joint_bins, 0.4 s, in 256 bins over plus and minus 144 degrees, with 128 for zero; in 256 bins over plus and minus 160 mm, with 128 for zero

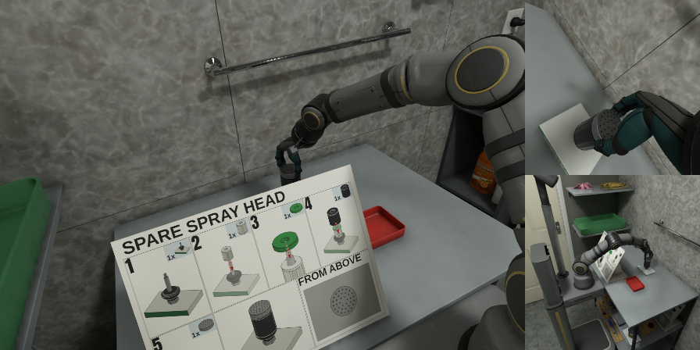R joints 27 46 40 83 -42 27 14, 630 41 127, -1 -2 -100, 97 23 -1, 47, tips 11 11 104, 17 70 105, 2 71 105. Torso joints 588. Base. Camera 9 337 575, 79 -28 -55, -39 -91 -10

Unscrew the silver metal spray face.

127 148 146 102 132 158 77 99 130 146 122 128 117 126 128 122 127 128 128 128 128
